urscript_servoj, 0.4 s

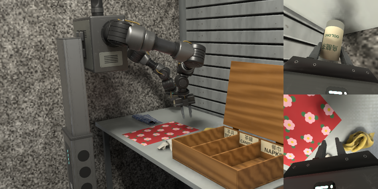R joints 71 15 -105 88 -64 -26 95, 507 -106 109, 16 3 -99, 90 -41 14, 30. L joints 68 18 -117 47 -34 -45 -20, 726 381 106, 62 50 -61, -64 77 0, 55. Torso joints 919. Base. Camera -468 -1693 639, 39 90 -21, 91 -41 -6
servoj([1.2441, 0.2665, -1.8404, 1.5366, -1.1150, -0.4502, 1.6495]) # right
rq_move(186) # right
servoj([1.1809, 0.3160, -2.0479, 0.8214, -0.5963, -0.7892, -0.3560]) # left
rq_move(128) # left
set_torso([0.919])
set_base([0.000, 0.000, 0.0000])

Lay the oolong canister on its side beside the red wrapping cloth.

servoj([1.2560, 0.2441, -1.8491, 1.4640, -1.0996, -0.3849, 1.5215]) # right
servoj([1.1632, 0.2042, -1.7284, 0.8390, -1.0212, -0.9263, -0.1388]) # left
rq_move(148) # left
set_base([0.000, 0.000, -0.0001])
